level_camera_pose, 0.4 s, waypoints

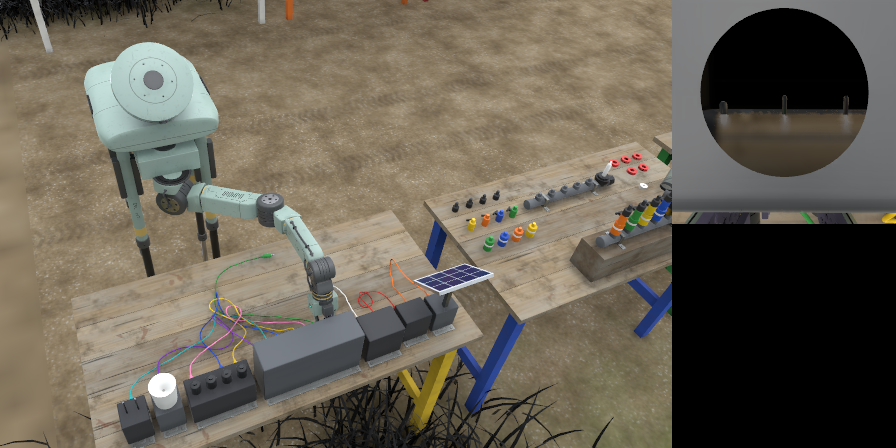R 72 1517 1032, 10 98 -20, -91 0 -42, 14. Base. Camera 2399, 5 71 71, 100 -7 0
R518879508510598480409500458014 B500500500

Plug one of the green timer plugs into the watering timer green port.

R518879508509598481409500458026
